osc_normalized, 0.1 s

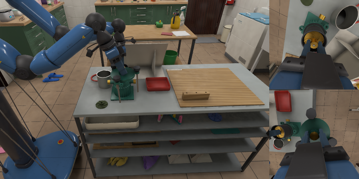R 671 -72 316, 38 10 -92, 24 -97 0, 36. L 642 160 219, 0 0 -100, -30 95 0, 27. Base. Camera 729 -718 682, -1 80 -59, 100 0 -1

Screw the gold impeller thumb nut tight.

[0.000, 0.000, 0.000, 0.000, 0.000, 0.000, 1.00, 0.000, 0.000, 0.000, 0.000, 0.000, -0.022, 1.00, 0.000, 0.000, 0.000]
